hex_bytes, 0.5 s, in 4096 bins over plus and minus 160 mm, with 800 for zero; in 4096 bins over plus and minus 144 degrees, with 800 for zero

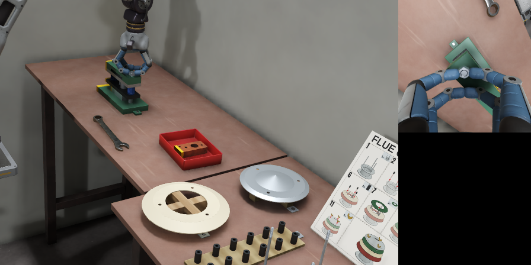R -153 671 1713, -1 100 -1, -100 -1 7, 13, tips 18 -15 129, 18 14 130, -18 5 125, -18 -6 126. Camera 1650, 5 45 89, 99 -10 0

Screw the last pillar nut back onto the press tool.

84D74A7FD7FC7FCAC2FFF8087F081480081F82480082282E8007DC82A
